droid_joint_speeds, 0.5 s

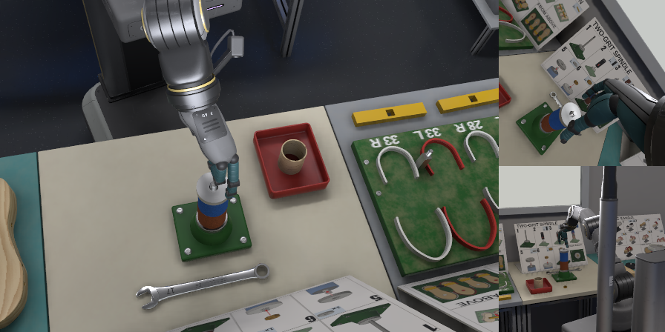R joints -1 37 -23 60 28 51 -25, 646 -95 199, 0 0 -100, 100 -1 0, 50, tips 13 -4 103, 12 80 104, 5 37 62. Torso joints 522. Camera 941 -248 824, -39 27 -88, 43 90 9

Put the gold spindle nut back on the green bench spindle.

[0.08, -0.37, 0.26, 0.88, 0.21, -0.43, -0.66, 0.61, 0.000, 0.006, -0.008, 0.002, -0.034, -0.019, 0.000, 0.000, 0.000, 0.000]
